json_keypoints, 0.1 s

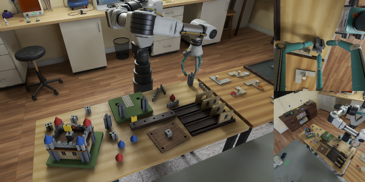R 400 94 73, 0 1 -100, -90 44 0, 45, tips 0 -29 199, 25 14 200, -25 14 199. Base. Camera 1082 -665 720, -69 38 -61, 51 86 -4
{"arm": {"points": [399.6, 93.4, 192.8, 429.3, 80.1, 72.8, 370.9, 108.5, 72.8], "thumb": [0.0, -28.6, 199.1], "index": [25.2, 14.4, 199.6], "middle": [-25.1, 14.2, 199.2]}, "base": [0.0, 0.0, 0.000]}

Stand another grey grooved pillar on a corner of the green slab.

{"arm": {"points": [399.5, 93.5, 192.8, 427.1, 81.3, 72.9, 373.0, 107.6, 72.8], "thumb": [0.0, -25.6, 199.1], "index": [21.2, 12.9, 199.6], "middle": [-22.2, 12.7, 199.2]}}
